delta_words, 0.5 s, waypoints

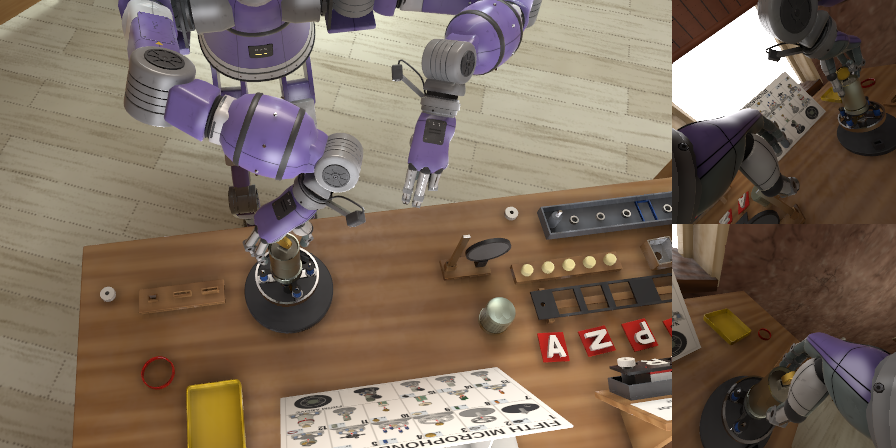R -68 943 444, 0 100 -1, -94 0 -35, 61, tips 15 9 124, 24 85 126, 6 85 125, -10 40 65. L 162 904 549, -4 98 -21, 19 21 96, 46, tips 15 -16 124, 24 -77 125, 6 -77 125, -10 -40 66. Base. Camera 1147, 2 89 46, 100 -3 0

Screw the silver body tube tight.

R near 2 ccw 34 open 1t500499500i500500500m500500500r500500500 L right 0 open 1t500500500i500499500m500500500r500500500 B500500500
